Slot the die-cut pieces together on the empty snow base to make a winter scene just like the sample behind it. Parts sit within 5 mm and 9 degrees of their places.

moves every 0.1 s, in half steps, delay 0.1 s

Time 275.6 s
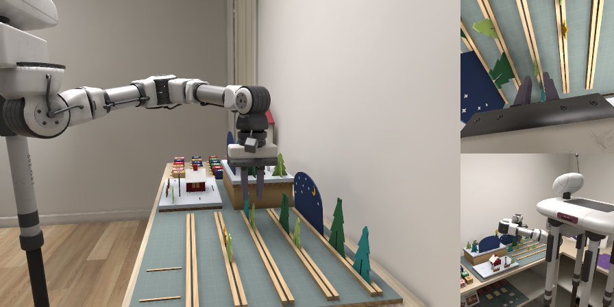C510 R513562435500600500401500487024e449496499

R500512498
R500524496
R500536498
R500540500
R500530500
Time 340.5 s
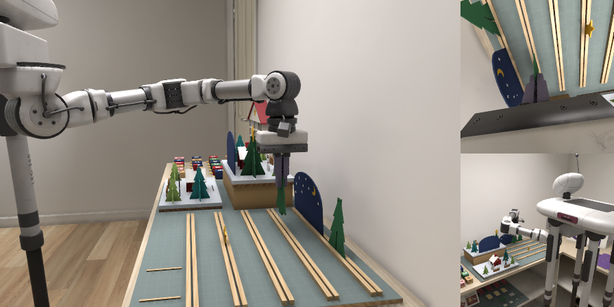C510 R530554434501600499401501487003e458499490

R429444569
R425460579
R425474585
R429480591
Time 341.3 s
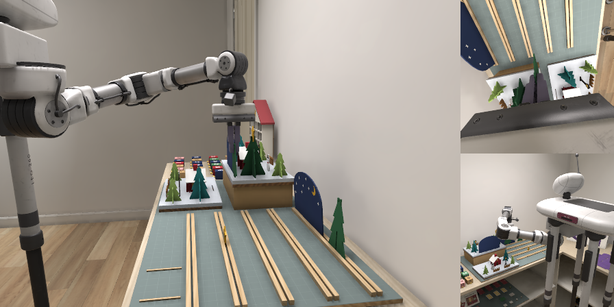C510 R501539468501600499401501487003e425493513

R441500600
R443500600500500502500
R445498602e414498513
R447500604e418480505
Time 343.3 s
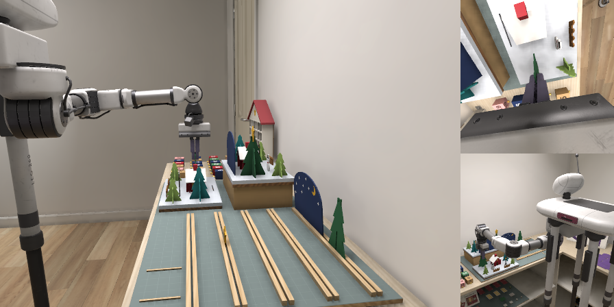C510 R467557535500600500401500487003e378504519

hold
R502502500
R502506502
R502510502
R500510500
R500510500
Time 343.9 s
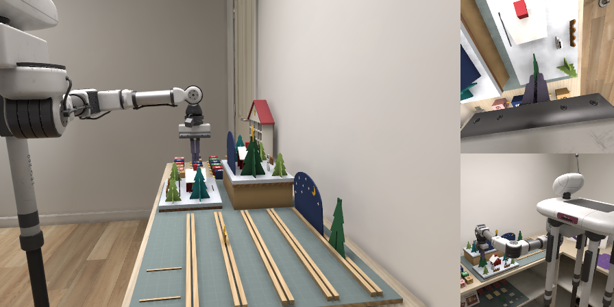C510 R468558535500600499401500487003e378505519

R500508500
R500508500
R500506500
R500506500
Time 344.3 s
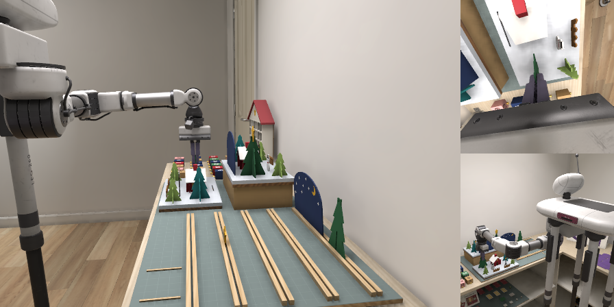C510 R468560535500600500401500487003e378506520

R500506500
R500508500
R500508500
R500508500
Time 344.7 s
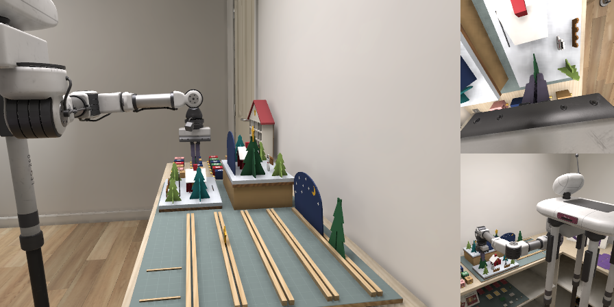C510 R468561535500600500401500487003e378506520

R500506498
R500506500
hold
hold
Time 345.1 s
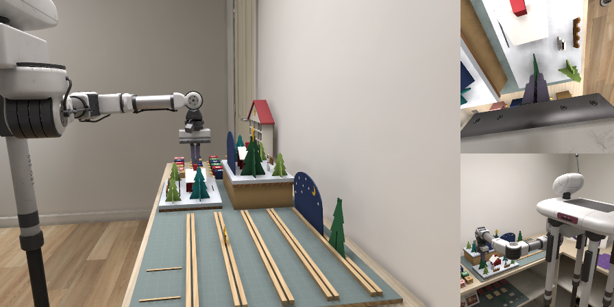C510 R468563535500600500401500487003e378507520

R500500500
hold
R500500500500500500521
hold
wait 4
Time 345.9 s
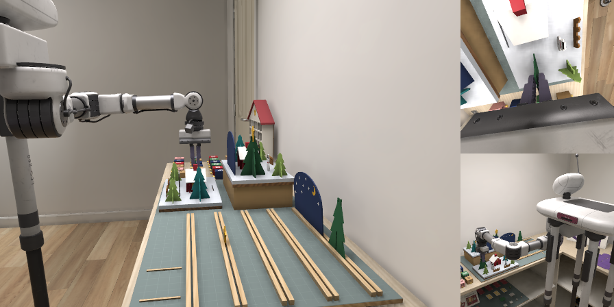C510 R468563535500600499401500487008e378507520

hold
hold
hold
R500486494
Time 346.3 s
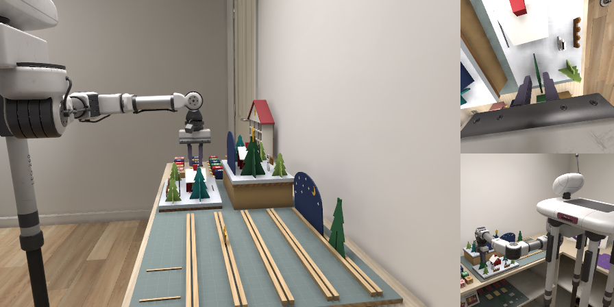C510 R468563535500600499401500487024e378507520

R502470482
R504460458
R509460432
R517466410
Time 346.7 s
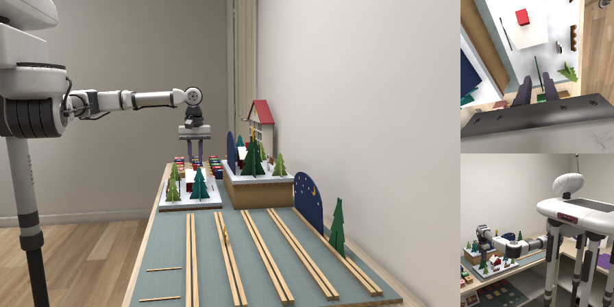C510 R468558531500600499401500487024e378505519

R527472398500500500508
R533480394
R541484394
R547488396
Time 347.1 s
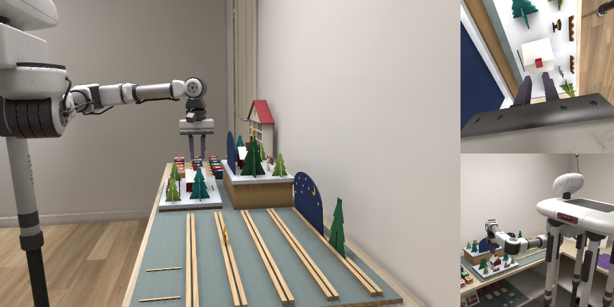C510 R473552511500600500401500487024e383500520

R551488400
R553488402e580494497
R557488404
R561488403
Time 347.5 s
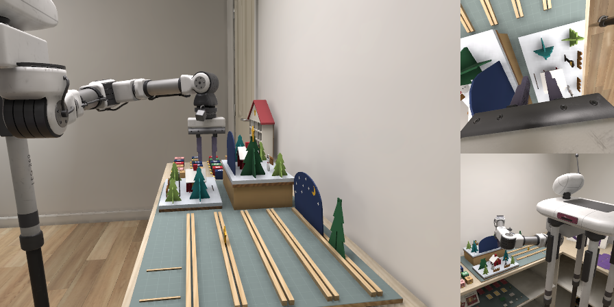C510 R481550493500600500401500487032e397498520

R563486405
R565486407
R565488409
R567488409
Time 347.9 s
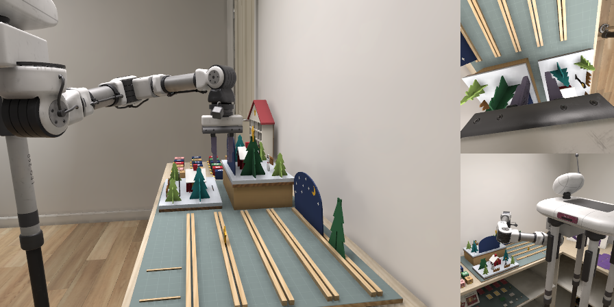C510 R496547471500600500401500487032e417495516

R569488411
R573486411
R573488413
R573488413
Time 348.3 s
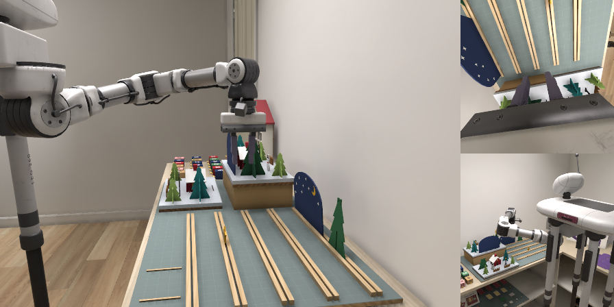C510 R508544455500600500401500487032e437492506

R573488415500500498500
R575486415
R577486417
R579486417
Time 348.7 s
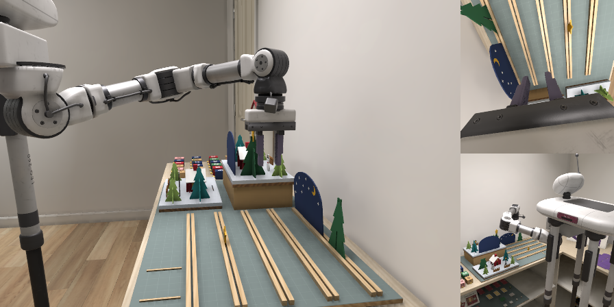C510 R525541435500600500401500487032e455491492

R579488419
R579492419
R577496421
R571508427
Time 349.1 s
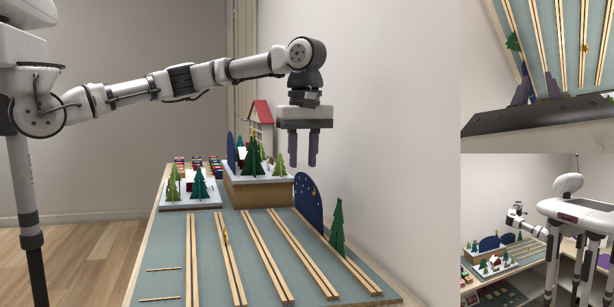C510 R541539418500600499401500487032e469490472

R564520439
R544538462
R522546482
R508544498
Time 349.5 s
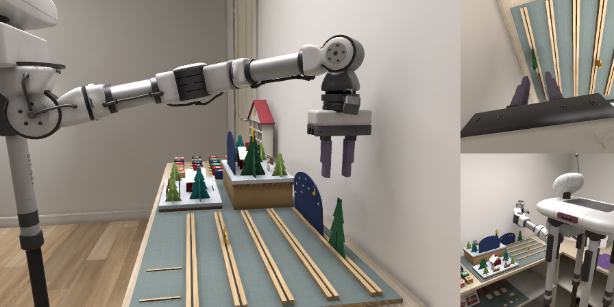C510 R553542405500600499401500487032e477493453

R504530502
R500518502
R500512500
hold
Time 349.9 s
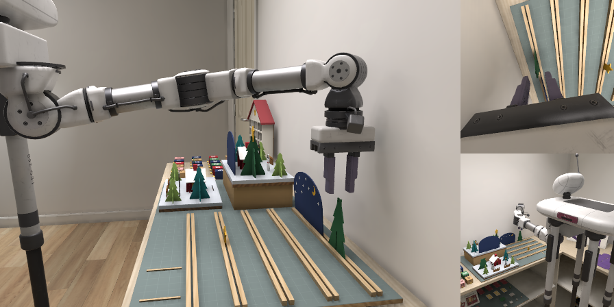C510 R554549404500600499401500487032e478497453

R500502500
hold
hold
R500510500
R500522500
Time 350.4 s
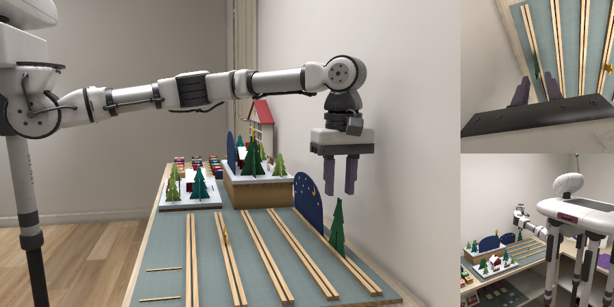C510 R554550404500600499401500487032e478497453

R500532502
R500534502
R500532500
R500526498500502500500
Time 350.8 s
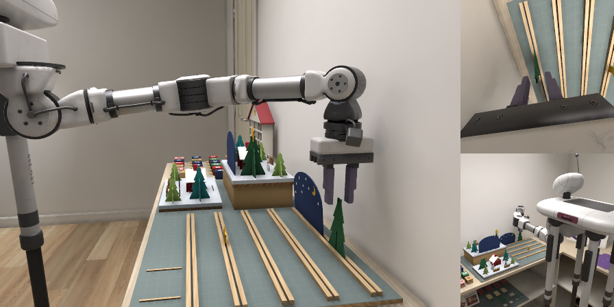C510 R554555404500600499401500487032e478500454

R500518498
R500512500
hold
hold
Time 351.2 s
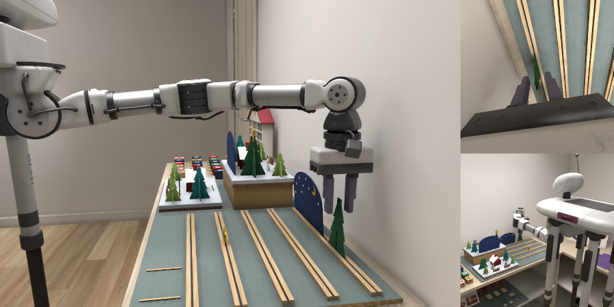C510 R554559404500600499401500488032e478502454

R500500500500500500468
hold
hold
hold
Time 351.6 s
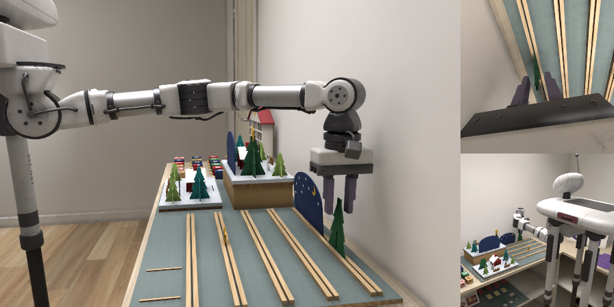C510 R554560404500600499401500488024e478502454

hold
hold
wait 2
R500484500
R498466502
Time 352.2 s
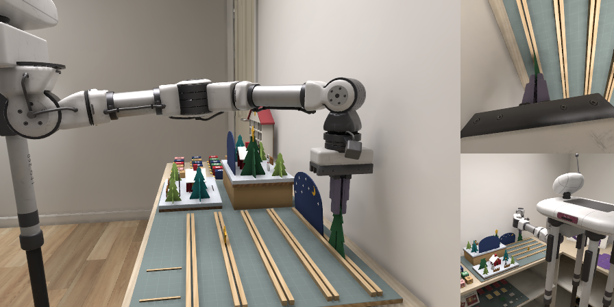C510 R554560404500600499401500488003e478502454

R488446514500496500500
R474440530500492500500
R454444554500486500500
R439454573500482500500
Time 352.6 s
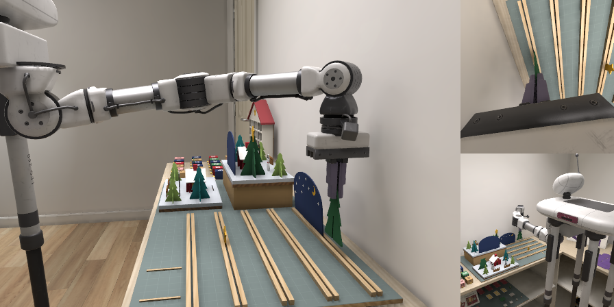C510 R552551407500600500401500485003e477497458

R429464585500476500500
R427472587500472502500
R427478587500468502500
R429480589500466502500
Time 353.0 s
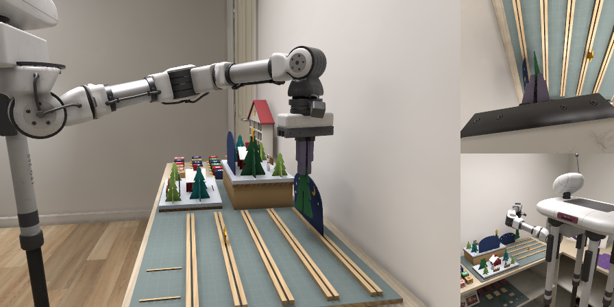C510 R538543423501600500405501470003e466491478

R427480591500464502500
R427478591500462502500
R429478589500460500500e419490569
R431480589500460500500e417492563
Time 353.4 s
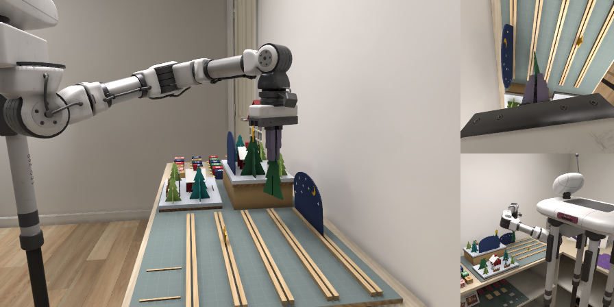C510 R526539439501600500413501450003e451487495

R433482589500460502500
R435478587500462502500
R437480585500462502500
R439480587500460500500
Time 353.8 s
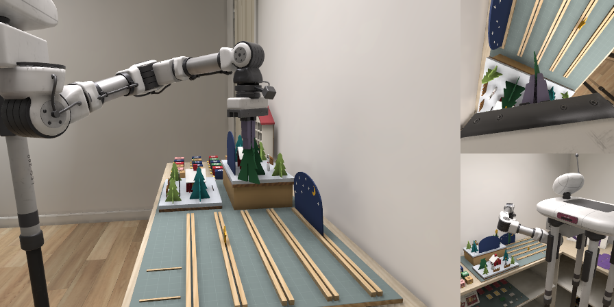C510 R512535457500600500431500428003e433485507

R439480589500460500500
R437480589500460500500
R437480591500460500500
R439480593500462502500
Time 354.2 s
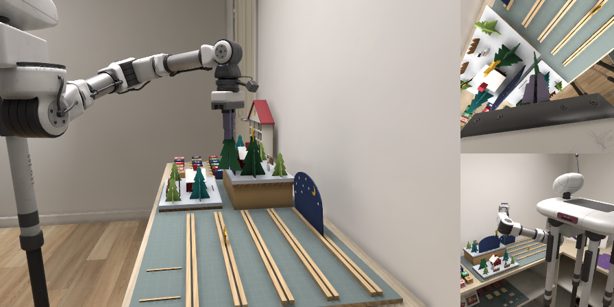C510 R497530477501600500457500410003e414482513

R441478596500462502500
R441478598500464500500
R443478598500466500500
R445478598500468500500
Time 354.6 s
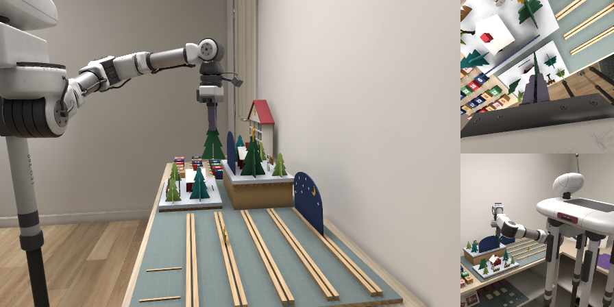C510 R486526494500600500479500402003e397480516

R449480600500470502500
R451482602500472500500
R455488602502476500500
R461498596502480500500
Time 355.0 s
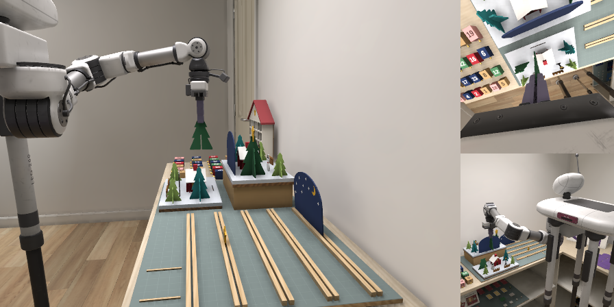C510 R475522515500600499502499400003e385480515

R473518578500488502500
R484534556
R492540530
R498536512502500500500
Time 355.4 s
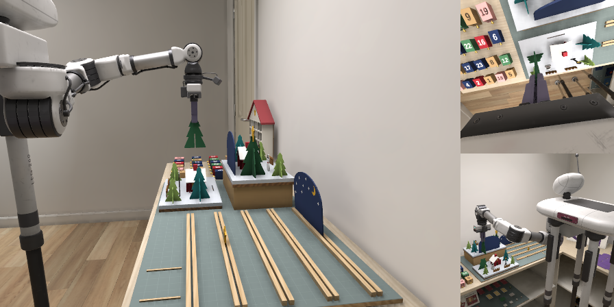C510 R468524534500600499514499401003e381482516

R500526500
R500518498
R500510500
R500506500
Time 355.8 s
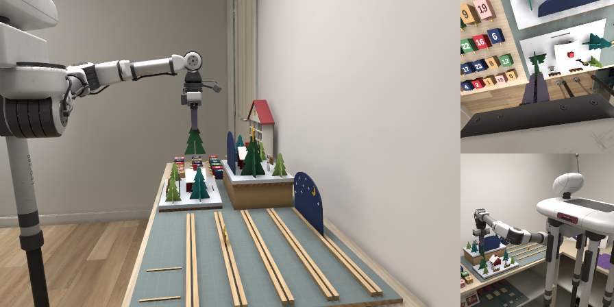C510 R468530535500600500514500401003e380485516

hold
hold
hold
R498502500
R498506500
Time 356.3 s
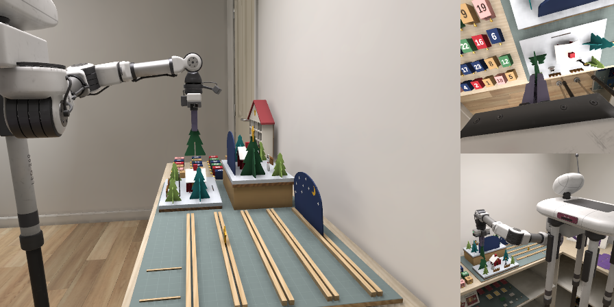C510 R468531535500600500514500401003e380485516

R496510498
R498510498
R498510498
R500508500
